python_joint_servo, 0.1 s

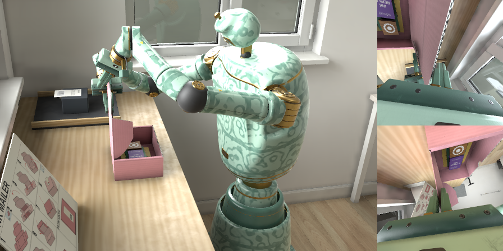R joints 67 31 -26 91 128 -110 -4, 572 -131 172, 8 78 -61, -99 11 0, 6. L joints 115 6 -72 72 110 -97 -3, 606 -74 295, 42 -38 -82, 87 -9 49, 0. Torso joints 240. Base. Camera 828 1312 839, -33 -83 -45, -94 35 4
right.servo_j([1.164, 0.542, -0.458, 1.593, 2.232, -1.925, -0.075])
right.gripper.move(0.006)
left.servo_j([2.004, 0.099, -1.252, 1.263, 1.927, -1.698, -0.054])
left.gripper.move(0.000)
torso.move(0.240)
base.move(0.000, 0.000, 0.000)

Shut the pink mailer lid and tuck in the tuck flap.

right.servo_j([1.163, 0.542, -0.457, 1.593, 2.229, -1.923, -0.073])
right.gripper.move(0.003)
left.servo_j([2.001, 0.140, -1.271, 1.410, 1.919, -1.689, 0.054])
left.gripper.move(0.015)
